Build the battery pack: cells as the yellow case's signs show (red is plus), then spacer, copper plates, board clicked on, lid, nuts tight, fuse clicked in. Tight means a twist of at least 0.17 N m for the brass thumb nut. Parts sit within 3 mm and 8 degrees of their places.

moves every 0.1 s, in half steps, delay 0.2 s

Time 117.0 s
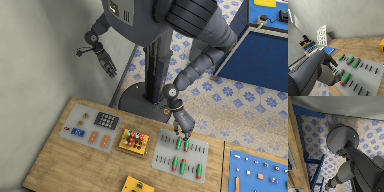C564 R449694380561537430479593531096t515488623i521606624m504606625r487607622l472604602e473629467 L543685285498590457430529565014t515474624i515432625m506457574r490460566l479461560e583620374

L544552504480464543500e502498498
L529558505481466540500e491510498
L517558503484470536500e490518488
L509546502488480525500e495516483
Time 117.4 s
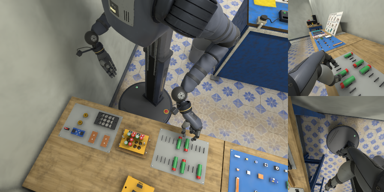C564 R449694380561537430479593531096t515488623i521606624m504606625r487607622l472604602e473629467 L553695286484580442410512541014t515474624i515432625m506457574r490460566l479461560e584619374

L502526500494490511500e499510486
Le499504494
hold
L500500500
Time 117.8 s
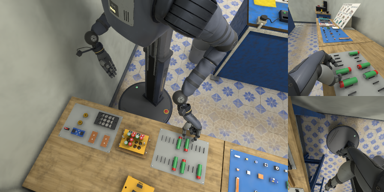C564 R449694380561537430479593531096t515488623i521606624m504606625r487607622l472604602e473629467 L555703285480573434404500529014t515474624i515432625m506457574r490460566l479461560e583622372

hold
hold
L500514500t500496500i500504500
L498526500500498500500
L498524500t500496500i500505500
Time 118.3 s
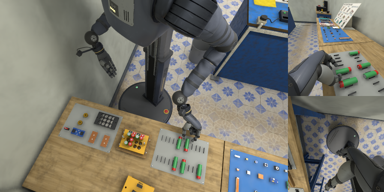C564 R449694380561537430479593531096t515488623i521606624m504606625r487607622l472604602e473629467 L555704285480573435404500529013t515473624i515433625m506457574r490460566l479461560e582622371

L498514500t500497500i501505500
Lt500497500i501505500
L500502502t499497500i500503500
Lt500495499i501506498l500500499
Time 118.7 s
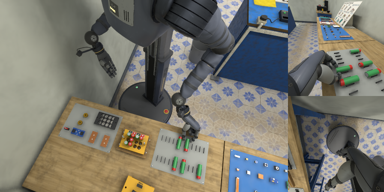C564 R449694380561537430479593531096t515488623i521606624m504606625r487607622l472604602e473629467 L554707285481573434404500529006t516469624i516438626m506457574r490460566l479461560e580624371

L502500500t500489497i501512496m500500497r500500497l500500497
L500484500t500485495i502515494
L500466500t500492497i501508497m500500497r500500497l501500497
L496448501501504496500i501507498m500500497r500500497
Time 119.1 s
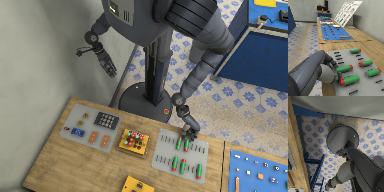C564 R449694380561537430479593531096t515488623i521606624m504606625r487607622l472604602e473629467 L555707285481573435404500529005t516468624i516440625m506457572r490460564l479461558e581624371

L492438500502510491500t501493498m500500497l501499498
L479434496506520477500t501491497i501509497m500500497r500500497l500500498
L464434495507532464500t501489497i502511496m500500497l500500498
L451440497510538457500t501487496i502513495m500500497r500499497l500500498
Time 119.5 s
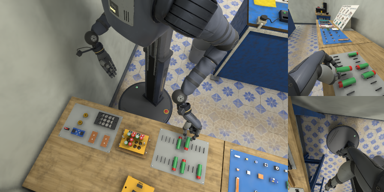C564 R449694380561537430479593531096t515488623i521606624m504606625r487607622l472604602e473629467 L553696286481575437406504533005t515468624i516440625m506456569r490460561l479460555e585619372

L442446497510540455500t502485495i503514495m500500497l500499498
L436452496510540455500t502483494i503516494m500500497
L432460497510540457500t502482494m500499498r499499499l500499499
L428466497510540457500i502517493m500499498l500499499
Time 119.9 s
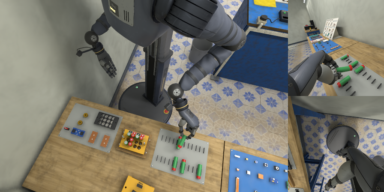C564 R449694380561537430479593531096t515488623i521606624m504606625r487607622l472604602e473629467 L541683285492585448427531561004t515468623i517440625m506456564r490459558l479460552e589618366

L426468498510540457500r500499499
L424472498510540455500
L424476498510540455500
L422480497510540457500t503482494r500499499
